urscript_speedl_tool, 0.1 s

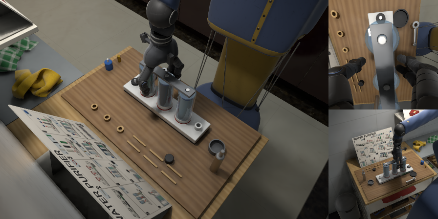R 9 617 546, 0 100 1, 77 -1 64, 83, tips 0 -59 177, 15 46 178, -15 47 178. Camera 760, 3 82 58, 100 -4 0

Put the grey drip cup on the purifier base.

speedl(in_tool([-0.149, 0.019, -0.007, 0.06, -0.06, -0.08]), a=5)
rq_move(136)
set_thumb([0.000, 0.025, 0.000])
set_index([0.000, -0.010, 0.000])
set_middle([0.000, -0.021, 0.000])
